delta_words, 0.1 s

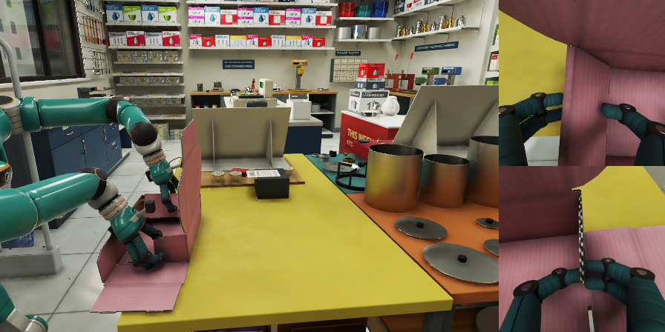R -205 425 664, 60 80 0, -3 2 -100, 0, tips 0 -6 127, 12 10 129, -12 10 126. L -213 392 885, 34 94 -1, 4 -2 -100, 45, tips 0 33 128, 12 -29 130, -12 -29 131. Base. Camera 1254, 0 29 96, 100 0 0

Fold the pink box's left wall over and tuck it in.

R left 3 down 19 tipleft 1 open 1t500512492i500490495m500489497 L right 4 down 18 away 1 tipaway 1 ccw 1 tipleft 1 open 1t500500501i500500500m500499500 B500500500
